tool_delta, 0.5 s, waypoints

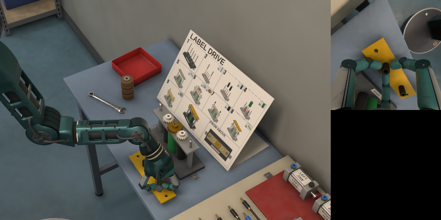R -13 1243 814, 0 100 0, -87 0 49, 21, tips 0 -19 137, 16 9 137, -17 10 137. Base. Camera 1263, 0 74 68, 100 -1 0

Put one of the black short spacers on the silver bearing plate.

R500500500500500500479t500505498i493496497m506496497 B500500500
